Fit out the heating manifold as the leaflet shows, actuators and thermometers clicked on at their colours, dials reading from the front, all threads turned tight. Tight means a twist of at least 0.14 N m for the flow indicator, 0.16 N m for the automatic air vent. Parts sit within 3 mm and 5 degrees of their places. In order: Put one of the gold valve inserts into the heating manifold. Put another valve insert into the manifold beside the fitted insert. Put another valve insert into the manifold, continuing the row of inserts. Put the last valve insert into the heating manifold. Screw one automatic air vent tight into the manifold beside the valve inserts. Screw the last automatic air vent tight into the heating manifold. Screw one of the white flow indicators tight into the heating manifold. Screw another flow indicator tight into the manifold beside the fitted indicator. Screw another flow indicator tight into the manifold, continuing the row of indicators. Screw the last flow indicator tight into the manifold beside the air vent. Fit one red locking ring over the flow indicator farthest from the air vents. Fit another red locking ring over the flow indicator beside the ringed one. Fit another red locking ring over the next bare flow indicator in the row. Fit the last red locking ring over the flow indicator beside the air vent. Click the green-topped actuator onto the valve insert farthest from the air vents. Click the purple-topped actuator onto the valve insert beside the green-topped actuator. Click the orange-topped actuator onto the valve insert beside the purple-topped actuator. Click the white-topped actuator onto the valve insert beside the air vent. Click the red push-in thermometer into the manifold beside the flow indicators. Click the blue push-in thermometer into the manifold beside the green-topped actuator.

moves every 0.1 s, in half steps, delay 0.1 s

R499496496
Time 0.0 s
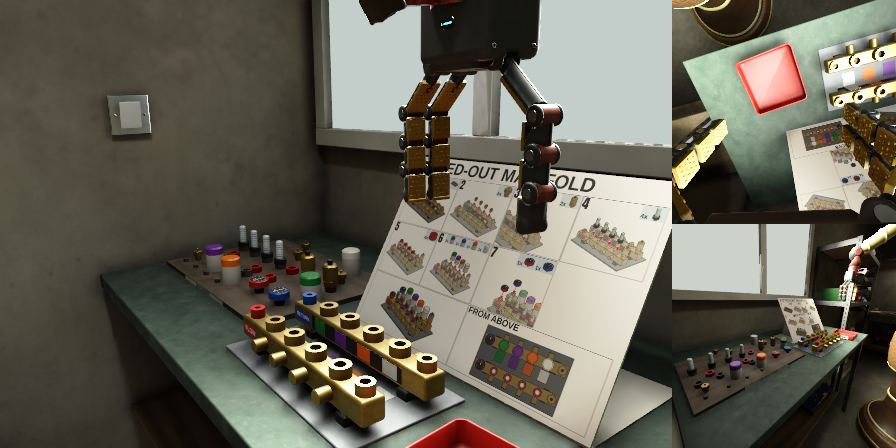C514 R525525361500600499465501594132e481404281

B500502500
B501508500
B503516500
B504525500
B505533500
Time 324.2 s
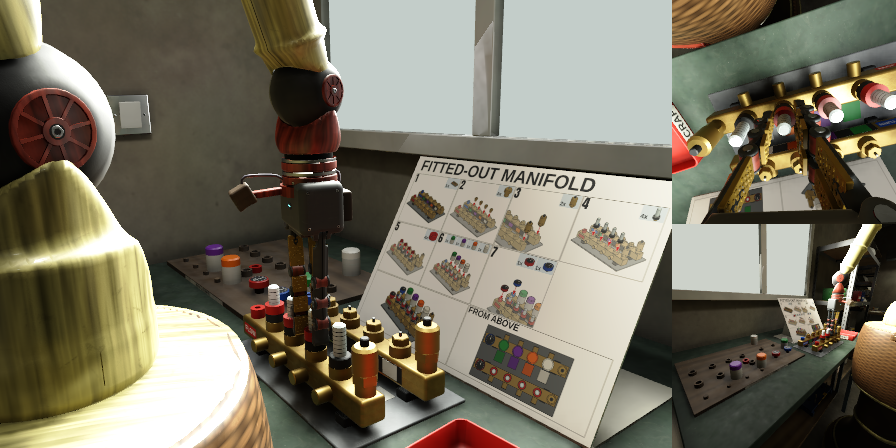C514 R489568407500600499466500594024e457407368

hold
hold
R500496497
hold
hold
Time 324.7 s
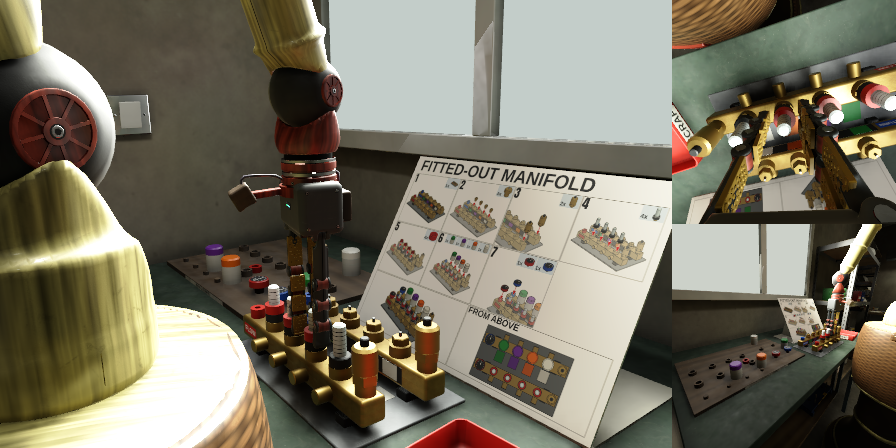C514 R489568407500600499466501594035e457407368

hold
hold
R499482499
R499464499500500500503
R497438506
R492422520
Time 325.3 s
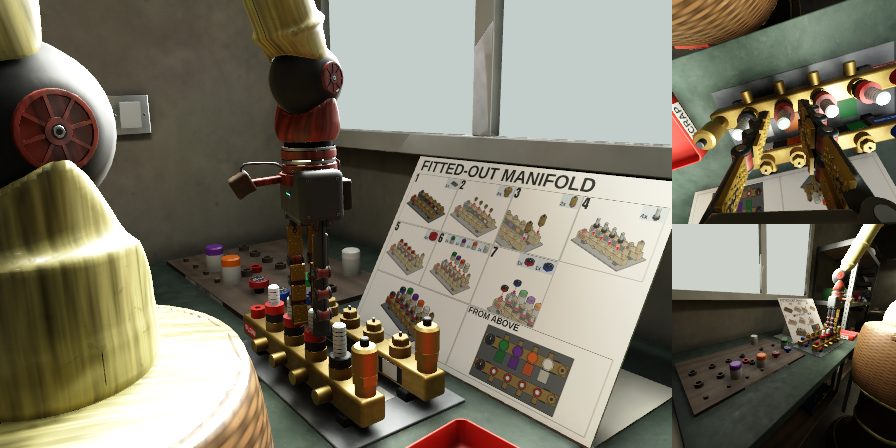C514 R489563407500600499466501594035e455406365

R482428555500496500500
R470450592500490500500
R463474619499486501500
R461492630500486503500
R459506632501486501500
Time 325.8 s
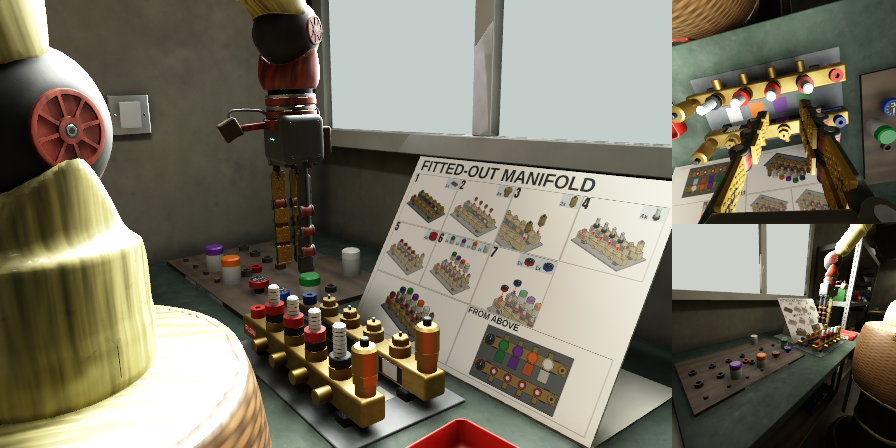C514 R483550428500600498459502591038e450403365

R459512629503484500500
R456514626501484501500
R458514627503486503500
R459516629504486501500
R459516629504486501500
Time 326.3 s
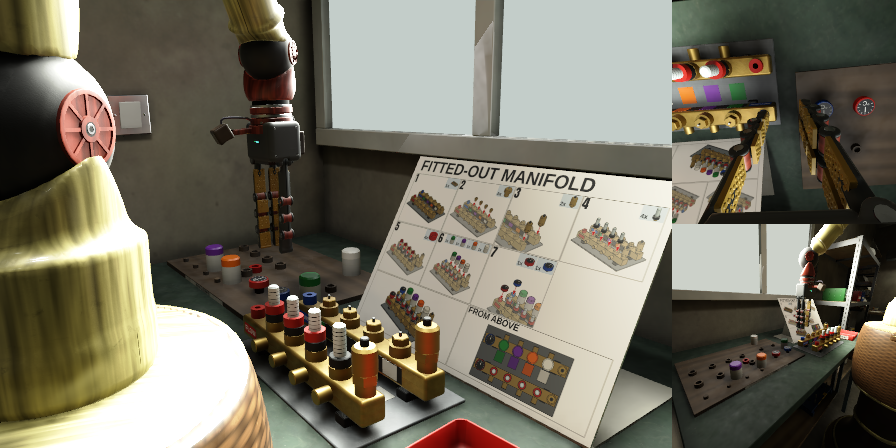C514 R473554463500600498448502585038e453409389

R458516630503484500500
R459516629503484500500
R459518629501486501500
R459520629504486501500
R461528627504484501500
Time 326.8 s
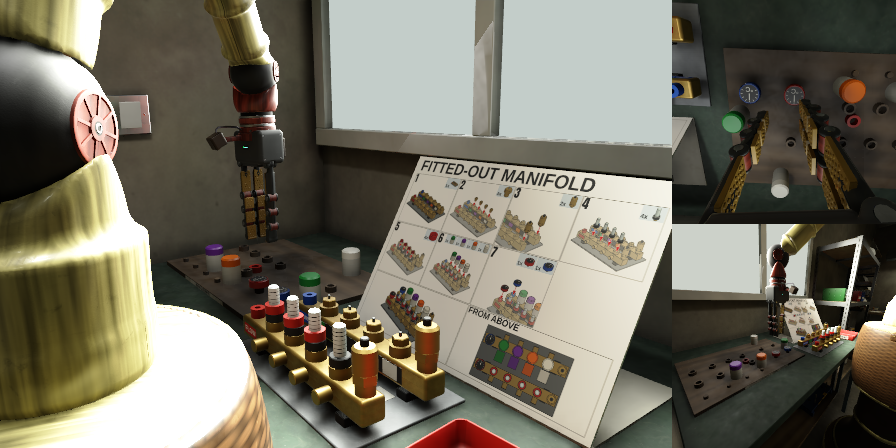C514 R463559497500600498437502578038e451422414

R461536622503486500500
R465546609503488500500
R470556589503490500500
R480558557
R489552531504496501500
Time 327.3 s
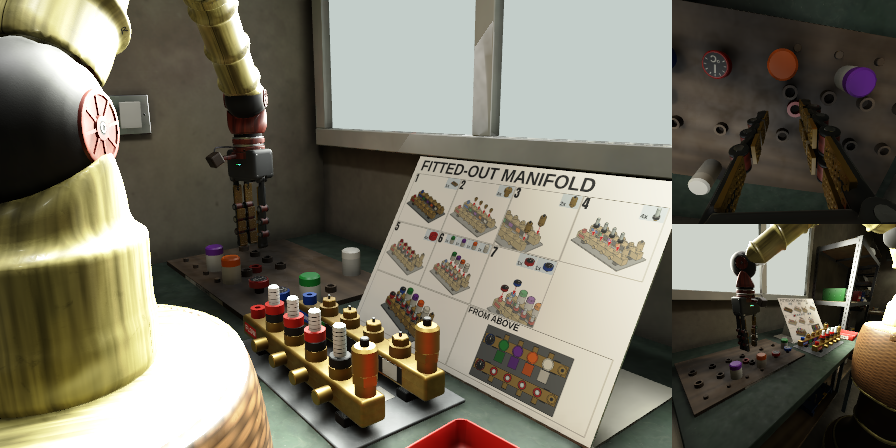C514 R454571526500600498429502570038e447443436

R496538510
R500524500
R500510497
hold
hold
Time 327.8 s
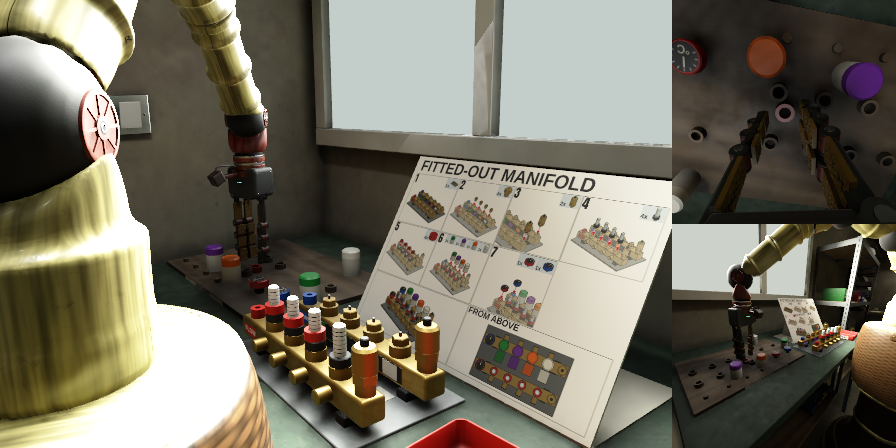C514 R453578528500600499428500569038e447450440

hold
R497506497e499526507
R497512497
R499520496
R500514500
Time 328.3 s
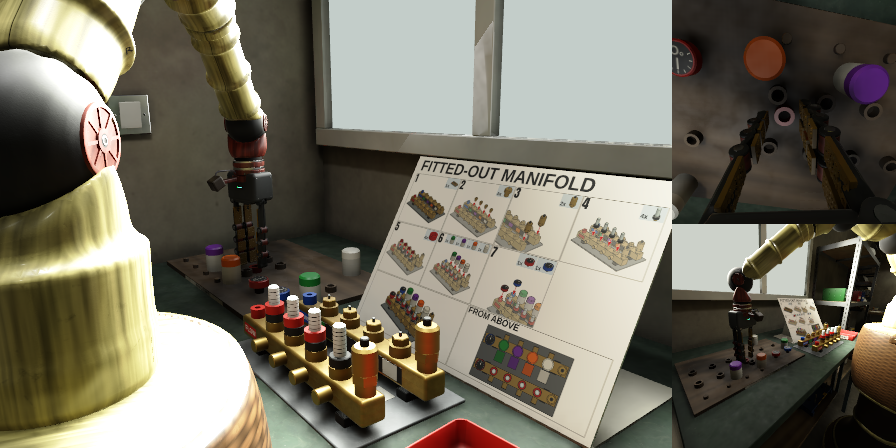C514 R453581528500600499428500569038e447453440

R500516497
R500510497
hold
hold
R499496496500500500482
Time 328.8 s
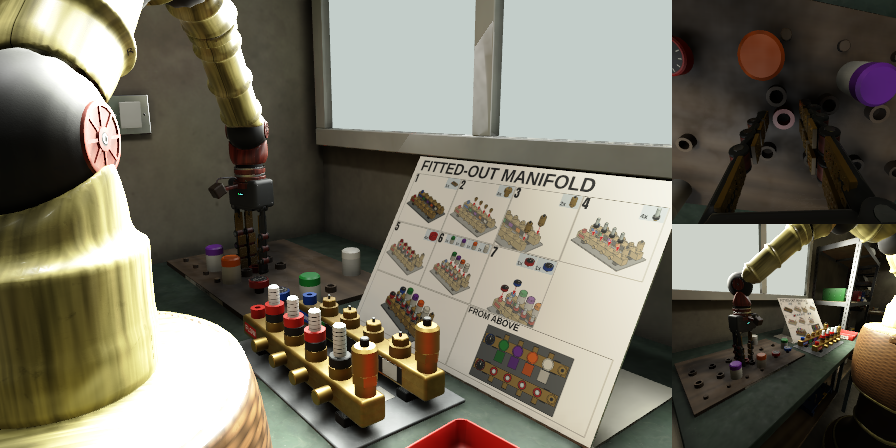C514 R453584529500600499428500569038e447455442

hold
hold
hold
hold
hold
hold
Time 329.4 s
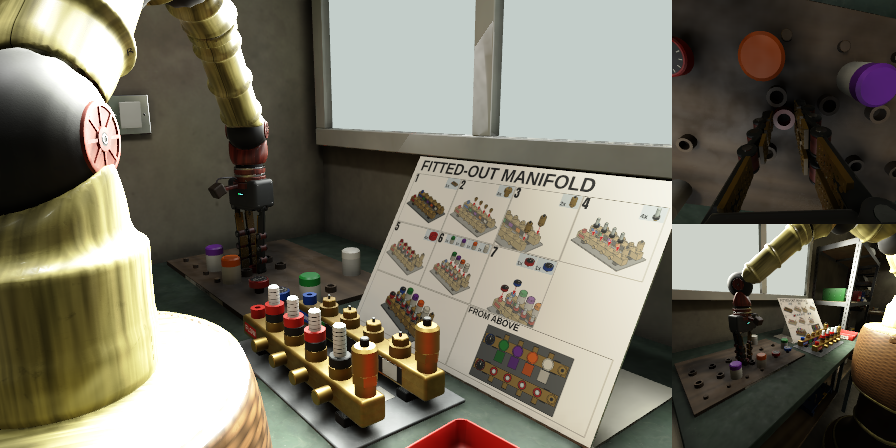C514 R453584529500600499428500569025e447455442

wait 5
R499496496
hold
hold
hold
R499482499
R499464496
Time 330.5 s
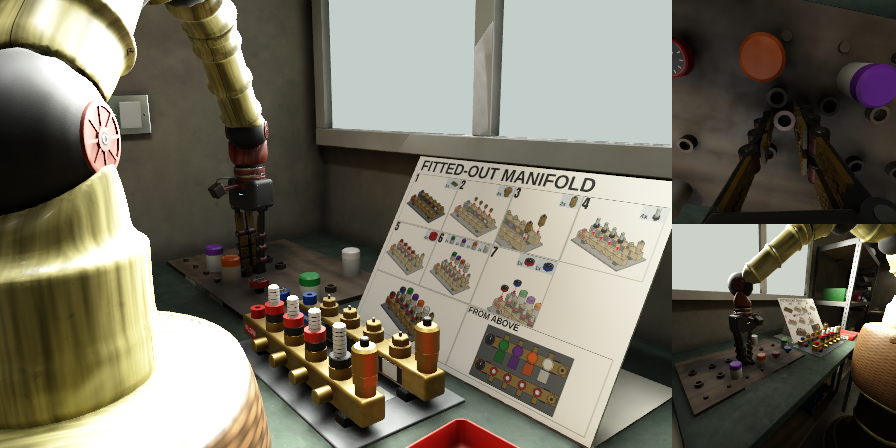C514 R453584528500600499428500569024e447455442

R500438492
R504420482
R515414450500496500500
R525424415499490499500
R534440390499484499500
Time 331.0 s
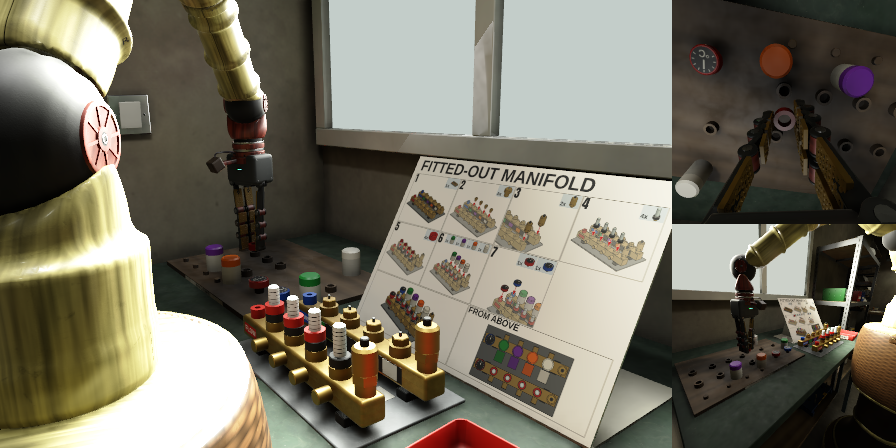C514 R454569524500600500427500568025e447443434

R538454380497482500500
R539470375497482500500
R539478375497482500500
R539482373497480500500
R541484371497480500500
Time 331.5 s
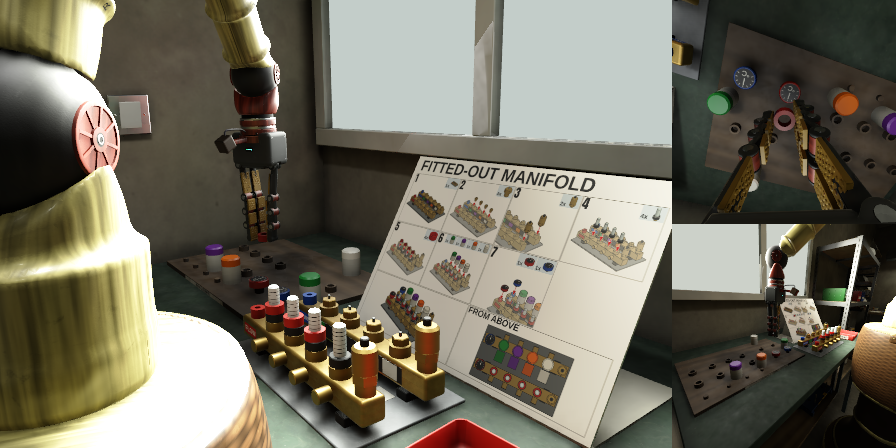C514 R464559494500600500417500557024e451423412

R541484371499480499500
R541484371499482499500
R541484371499482499500
R541484371497480500500
R541484371496480499500
